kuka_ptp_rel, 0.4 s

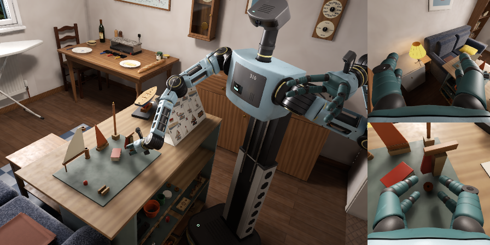R joints 62 14 -108 53 -141 87 46, 539 -283 57, 20 -74 -64, -97 -26 0, 38, tips 19 -27 130, 19 27 130, -19 26 131, -19 -27 130. L joints 117 127 -51 134 -65 72 -79, 307 410 645, 94 -10 -33, -9 -100 3, 112, tips 19 66 131, 19 -66 131, -19 -66 131, -19 66 131. Torso joints 928. Base. Camera 900 751 924, -45 -71 -54, -87 49 8

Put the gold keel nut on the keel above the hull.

R: PTP_REL {A1 -1.74, A2 -1.17, A3 -0.32, A4 -6.21, A5 -0.24, A6 -4.41, A7 -1.81}
R: GRIP(37.5)
R: SET_thumb({thumb_x 0.0, thumb_y 0.2, thumb_z 0.5})
R: SET_index({index_x 0.0, index_y 0.5, index_z 0.6})
R: SET_middle({middle_x 0.0, middle_y 0.0, middle_z 0.6})
R: SET_ring({ring_x 0.0, ring_y -1.0, ring_z 0.6})
L: PTP_REL {A1 0.02, A2 0.03, A3 -0.03, A4 -0.02, A5 0.02, A6 0.01, A7 -0.05}
